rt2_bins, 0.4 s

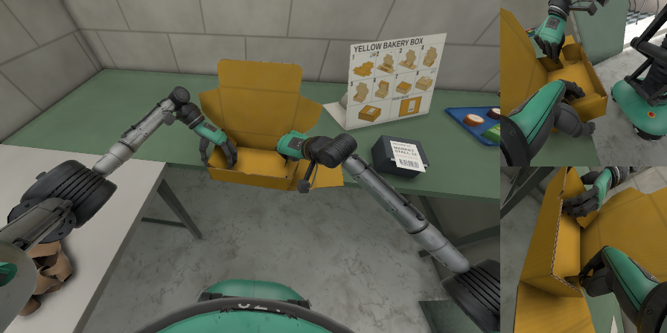R 526 -86 48, 42 -12 -90, 50 86 12, 0, tips 11 41 122, 17 51 125, 6 45 62, -10 43 56, -22 42 51. L 493 147 37, -36 0 -93, 4 100 -1, 64, tips 15 -14 125, 21 -90 125, 4 -97 125, -13 -97 121, -27 -93 108. Base. Head 4 46. Camera 124 6 504, 61 5 -79, 7 -100 -1

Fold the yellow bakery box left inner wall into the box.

0 128 128 128 128 128 128 255 128 128 128 128 128 128 128 128 128 128 128 128 128 128 128 128 130 125 142 146 123 92 128 126 128 128 128 128 128 128 128 128 128 128 128 128 128 128 128 128 128 128
